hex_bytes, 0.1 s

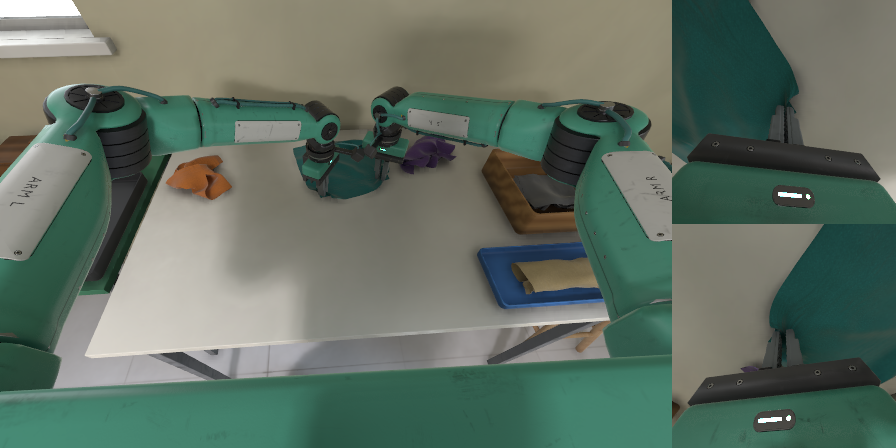R 129 560 599, 1 100 -1, -93 2 38, 8. L -36 560 539, 0 100 0, -44 -1 -90, 3. Head -3 53. Camera 573, 0 80 60, 100 0 0

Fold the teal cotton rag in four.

7FB80C800809803802F1D8017FF800800800800F62800800
